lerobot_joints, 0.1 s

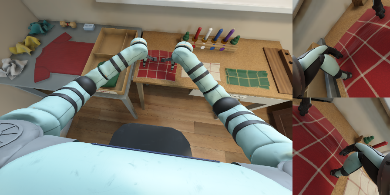R joints 48 18 -33 83 41 -96 73, 588 -89 775, -6 -1 -100, 100 -3 -6, 59, tips 13 6 104, 18 72 105, 3 82 105. L joints 52 22 -41 81 46 -92 77, 592 85 774, -6 1 -100, -100 0 6, 58, tips 13 -6 104, 18 -72 105, 3 -81 105. Torso joints 213. Base. Head 7 59. Camera 140 9 1309, 36 6 -93, 12 -99 -2
{"right_j1.pos": 48.1, "right_j2.pos": 17.9, "right_j3.pos": -33.0, "right_j4.pos": 82.7, "right_j5.pos": 41.2, "right_j6.pos": -95.7, "right_j7.pos": 73.5, "right_grip.pos": 73, "right_thumb_x.pos": 12.7, "right_thumb_y.pos": 5.6, "right_thumb_z.pos": 104.3, "right_index_x.pos": 17.6, "right_index_y.pos": 71.7, "right_index_z.pos": 105.2, "right_middle_x.pos": 3.4, "right_middle_y.pos": 82.3, "right_middle_z.pos": 105.0, "left_j1.pos": 52.3, "left_j2.pos": 22.3, "left_j3.pos": -40.7, "left_j4.pos": 81.5, "left_j5.pos": 45.7, "left_j6.pos": -91.7, "left_j7.pos": 76.5, "left_grip.pos": 72, "left_thumb_x.pos": 12.7, "left_thumb_y.pos": -5.7, "left_thumb_z.pos": 104.4, "left_index_x.pos": 17.9, "left_index_y.pos": -72.2, "left_index_z.pos": 105.0, "left_middle_x.pos": 3.0, "left_middle_y.pos": -80.6, "left_middle_z.pos": 104.9, "t1.pos": 212.7, "forward.pos": 0.0, "left.pos": 0.0, "turn_left.pos": 0.0, "pan.pos": 7.3, "tilt.pos": 59.2}

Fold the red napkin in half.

{"right_j1.pos": 47.6, "right_j2.pos": 17.7, "right_j3.pos": -32.8, "right_j4.pos": 83.0, "right_j5.pos": 42.0, "right_j6.pos": -96.7, "right_j7.pos": 73.7, "right_grip.pos": 53, "right_thumb_x.pos": 12.8, "right_thumb_y.pos": 5.3, "right_thumb_z.pos": 104.3, "right_index_x.pos": 17.6, "right_index_y.pos": 73.3, "right_index_z.pos": 105.3, "right_middle_x.pos": 3.4, "right_middle_y.pos": 66.3, "right_middle_z.pos": 105.0, "left_j1.pos": 51.9, "left_j2.pos": 22.2, "left_j3.pos": -40.6, "left_j4.pos": 81.5, "left_j5.pos": 46.5, "left_j6.pos": -92.4, "left_j7.pos": 76.7, "left_grip.pos": 52, "left_thumb_x.pos": 12.7, "left_thumb_y.pos": -5.9, "left_thumb_z.pos": 104.4, "left_index_x.pos": 18.0, "left_index_y.pos": -71.7, "left_index_z.pos": 105.0, "left_middle_x.pos": 2.9, "left_middle_y.pos": -66.4, "left_middle_z.pos": 104.9, "t1.pos": 212.1, "forward.pos": -0.1, "left.pos": 0.0, "turn_left.pos": 0.0, "pan.pos": 7.3, "tilt.pos": 59.2}
